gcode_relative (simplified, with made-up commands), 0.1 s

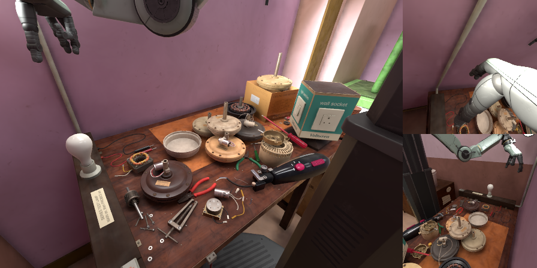R 497 507 383, 2 4 -100, 91 -41 0, 115, tips 19 -13 147, 30 125 149, 8 126 150, -13 48 80. Camera -169 356 470, 77 -34 -54, -40 -92 2

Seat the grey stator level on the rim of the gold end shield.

G91 G1 X-5.3 Y-7.1 Z-13.9 A0.4 B-0.3 C-2.5 S115.2
